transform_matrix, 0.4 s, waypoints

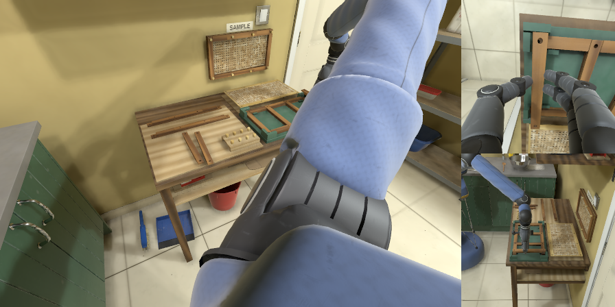R 115 -1166 83, 0 0 -100, 59 81 1, 19, tips 0 -22 176, 15 19 178, -15 20 178. Base. Head -63 42. Camera 89 -86 582, 34 -66 -67, -89 -45 0
matrix: -0.808 0.590 0.004 0.115 0.590 0.808 0.004 -1.166 -0.001 0.005 -1.000 0.083; gripper: 0.019; thumb: 0.000 -0.022 0.176; index: 0.015 0.019 0.178; middle: -0.015 0.020 0.178
base: 0.000 0.000 0.000
head: -1.098 0.729

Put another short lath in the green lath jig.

matrix: -0.808 0.590 0.000 0.113 0.590 0.808 -0.005 -1.170 -0.003 -0.004 -1.000 0.077; gripper: 0.004; thumb: 0.000 -0.009 0.171; index: 0.015 0.007 0.173; middle: -0.015 0.008 0.174
